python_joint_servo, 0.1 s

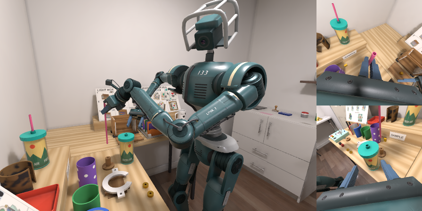R joints 81 101 -121 128 -30 13 -94, 337 -274 180, 54 65 -53, 76 -65 -1, 66. L joints 58 -5 -57 90 -149 73 23, 513 -185 314, 52 -58 -63, -74 -67 0, 7. Torso joints 486. Base. Camera 599 570 517, -44 -87 -23, -89 45 2
right.servo_j([1.407, 1.754, -2.119, 2.235, -0.523, 0.227, -1.639])
right.gripper.move(0.066)
left.servo_j([1.008, -0.083, -0.989, 1.565, -2.599, 1.274, 0.409])
left.gripper.move(0.007)
torso.move(0.486)
base.move(0.000, 0.000, 0.000)

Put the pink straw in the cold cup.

right.servo_j([1.405, 1.755, -2.117, 2.236, -0.526, 0.227, -1.636])
left.servo_j([1.075, -0.101, -0.952, 1.619, -2.530, 1.365, 0.408])
